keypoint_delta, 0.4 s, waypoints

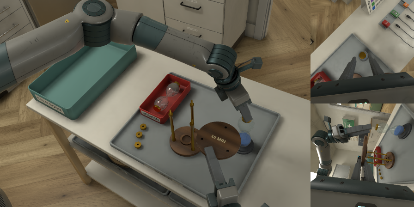R 63 796 481, -18 0 98, 0 100 0, 10. L 185 807 632, 33 94 10, 30 0 -95, 49. Base. Camera 1015, -9 76 65, 99 11 0

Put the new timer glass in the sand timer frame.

R500500500500510500500489500 L513537502499499500500499500 B500500500
